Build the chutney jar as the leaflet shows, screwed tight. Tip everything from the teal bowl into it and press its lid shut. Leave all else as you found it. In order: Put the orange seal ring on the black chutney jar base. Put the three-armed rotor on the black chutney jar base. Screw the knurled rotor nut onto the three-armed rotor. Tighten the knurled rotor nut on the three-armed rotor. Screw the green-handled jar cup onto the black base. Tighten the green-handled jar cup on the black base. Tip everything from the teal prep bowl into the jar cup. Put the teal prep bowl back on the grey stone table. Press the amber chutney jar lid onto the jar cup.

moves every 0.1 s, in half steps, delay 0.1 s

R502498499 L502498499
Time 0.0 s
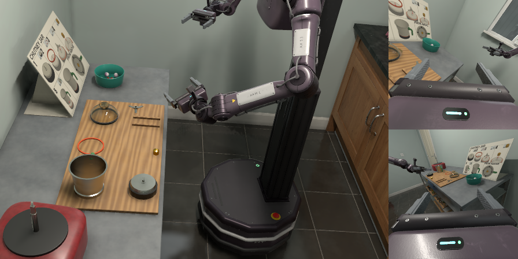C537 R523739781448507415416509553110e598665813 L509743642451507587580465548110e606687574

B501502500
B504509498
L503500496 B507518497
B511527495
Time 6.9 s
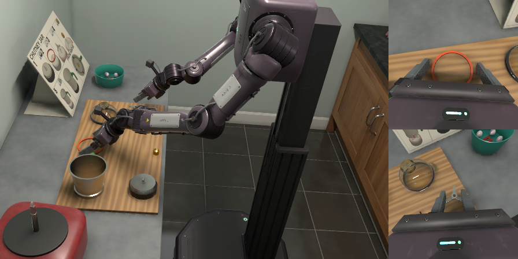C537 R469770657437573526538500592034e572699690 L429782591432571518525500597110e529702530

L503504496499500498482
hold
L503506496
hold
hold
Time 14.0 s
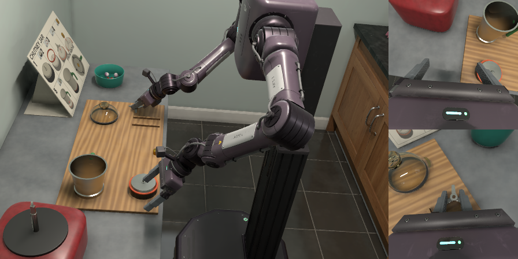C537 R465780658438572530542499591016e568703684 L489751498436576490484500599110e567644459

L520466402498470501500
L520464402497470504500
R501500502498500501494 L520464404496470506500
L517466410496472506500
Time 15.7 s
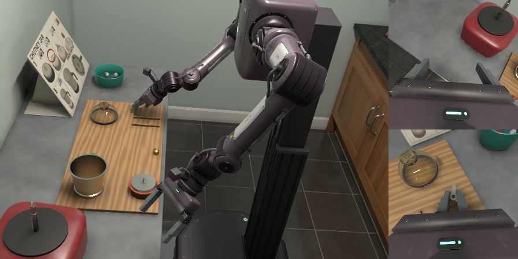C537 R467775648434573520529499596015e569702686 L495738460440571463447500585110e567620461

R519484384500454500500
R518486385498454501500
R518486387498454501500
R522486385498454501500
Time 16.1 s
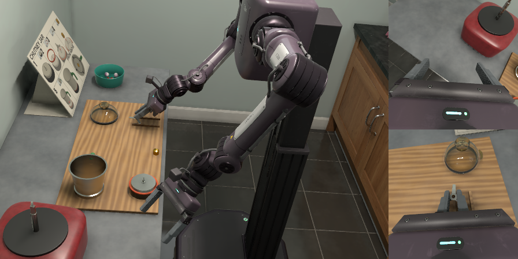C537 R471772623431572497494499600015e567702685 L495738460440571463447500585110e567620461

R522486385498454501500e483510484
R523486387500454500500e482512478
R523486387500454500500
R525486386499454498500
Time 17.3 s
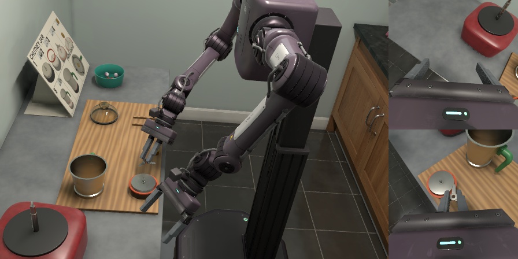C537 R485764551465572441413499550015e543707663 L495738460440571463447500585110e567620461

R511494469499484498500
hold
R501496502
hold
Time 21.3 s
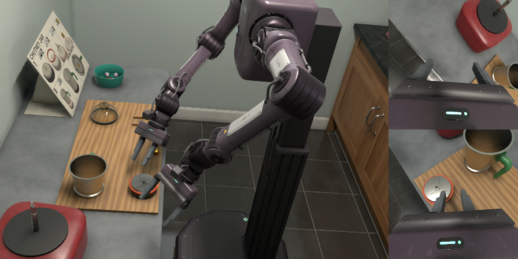C537 R476765558460573444418498557033e539705666 L494744482445579473427470561093e567630459

R463496602504524503500e520488557 L499528608546456501500
R463496602504524503500e518484553 L499528608542454499494
R464498604502522504500e519484551 L499528608541452497500
R462496605502522504500 L498526609540450495493
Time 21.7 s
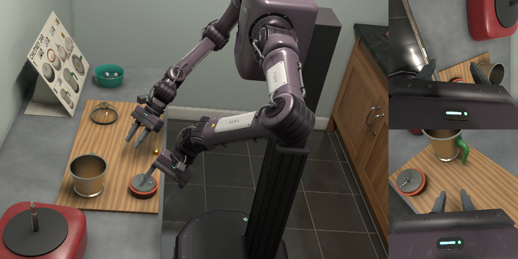C537 R468764580449573454429495570033e544701679 L494750506453587483412456520080e565649460

R464496606501524502500 L499526608538448492500
R465496603501524502500 L502526609535448489493
R464496604502522504500 L501526607532446488500
R464496604504522503500 L501528607529444487494
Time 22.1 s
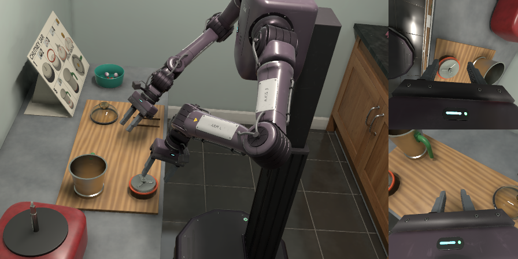C537 R460763603441572464443494582033e547697689 L493756530465593491411464473066e558675470

R464496606504524503500 L501528607527442486500e461616599
R465496603502524504500e515482526 L501526607524442485493e462604610
R466498601501522502500e514484522 L502524605521444485500e463588616
R469498597503522501500 L503524602519446484494e438550597
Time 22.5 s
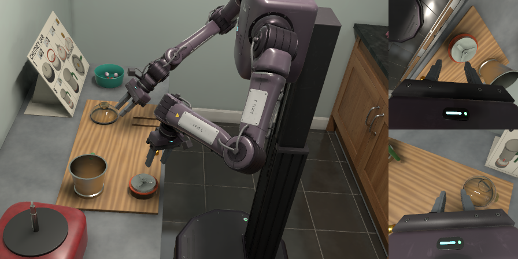C537 R452763626435572476458492590033e551692696 L493762553478597497429482432053e551698492

R470494594504520503500 L501524598514448484500e392498565
R470496590502520504500 L499522590510448484500e384474555
R467496593501522502500 L502522587509446482493e406478566
R469496597503522501500 L505524592507444483500e427488580
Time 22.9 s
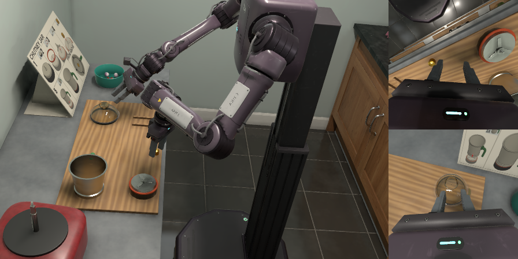C537 R444762647431571488473490596033e552688700 L493768574491600499460496409040e529696507

R469494601504522503500 L504524581505452484500e446490575
R468494604502522504500 L502522557503466489500e465488554
R467494602502524504500 L502516530502480495500e480492531
R467494598504524503500 L503508510e490496512
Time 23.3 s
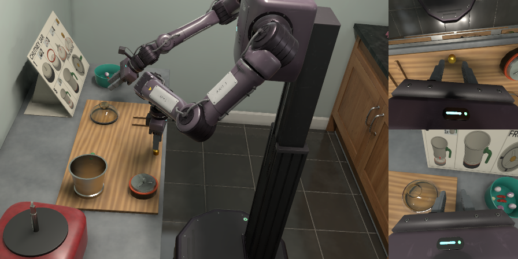C537 R437762670429570501490488599033e552686702 L493773588500600499486499401040e521694520

R469492597504522503500 L502500499502498499497
R470494594503522501500 L500498496500500500497
R475500583503518501500
R483508558501512502500
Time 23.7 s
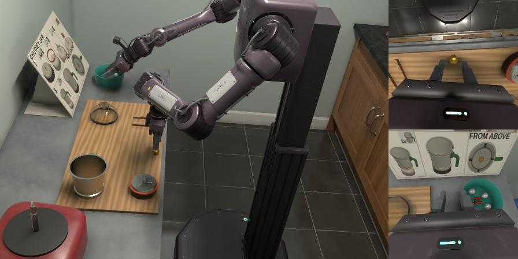C537 R430762691429569514506486599033e549685702 L493773588500600500487500401040e520694520

R492508533501508502500 L504498498500500500497
L504498498
R502496499
hold
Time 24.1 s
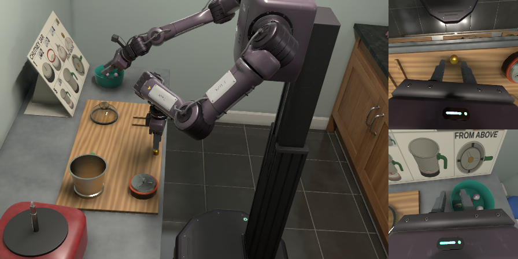C537 R429763695429569516509486599033e548685702 L493773588500600500487500401037e520694520

hold
L502500499
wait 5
R504496495 L502498495
hold
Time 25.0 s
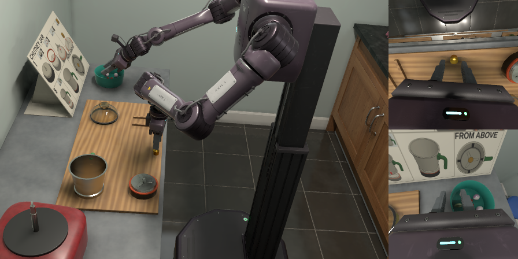C537 R429763695429569517509486599033e548685702 L493773588500600500487500401037e520694520

hold
hold
R501498497 L502522499503500501500
L501542497
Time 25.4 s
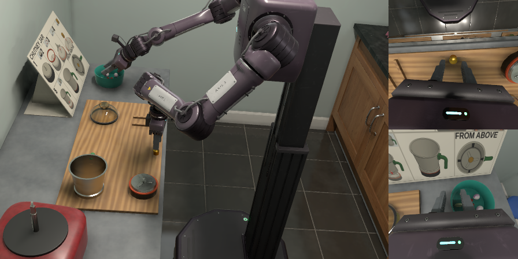C537 R429763695429569517509486599033e548685702 L493774588500600500487500401037e521694519

L500540496
L501528497
L502516499
hold
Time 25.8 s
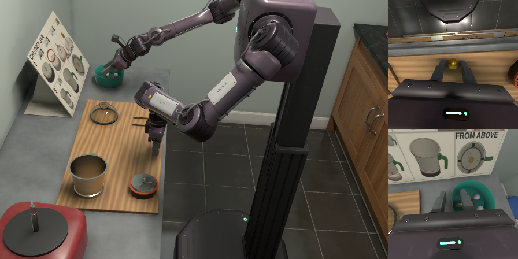C537 R429763695429569517509486599033e548685702 L493782587500600500487500401037e522695520

hold
L504498498501500502463
hold
L504500498500500500500
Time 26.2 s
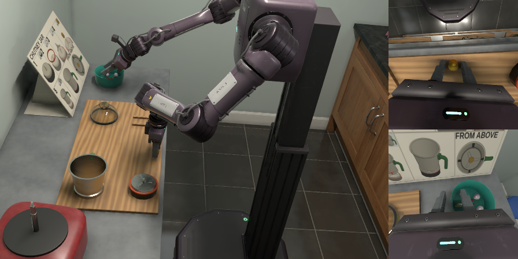C537 R429763695429569517509486599033e548685702 L493782587499600501487501401037e523695519

hold
hold
hold
hold
hold
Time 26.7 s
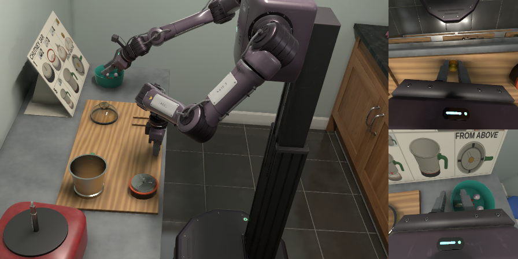C537 R429763695429569517509486599033e548685702 L493782587500600501487501401021e522695519

L502466499
L499432494500498500500e478480493
L495422469500488500500e465460471
L491432439500478500500e465444444
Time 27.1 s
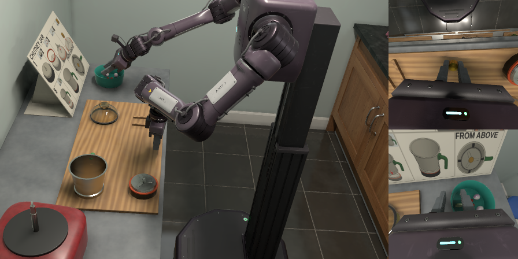C537 R429763695429569516509486599033e548685702 L492771585499600501491501400021e519691516

L488458412499468498500e477440424
L485484393499460498500e491440417
L484498387500458500500e509448417
L485498388500458500500e528464423
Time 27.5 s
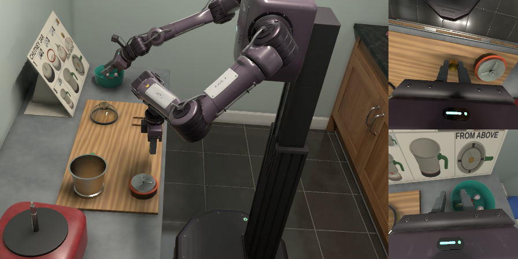C537 R429763695429569517509486599033e548685702 L489766564499600500518500402021e517679497

L486498395502458499500e537476432
L487500401500462500500e538480442
L489500418500470500500e530482458
L490498442500478500500
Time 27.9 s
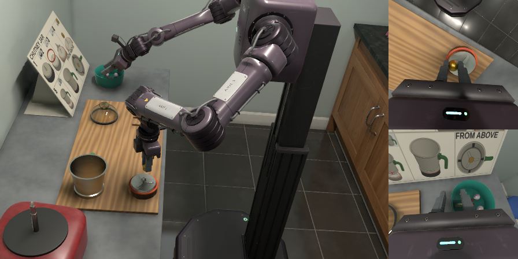C537 R429763695429569517509486599033e548685702 L485766543499600501545501411021e525674484

L496498471
L500498491
hold
hold
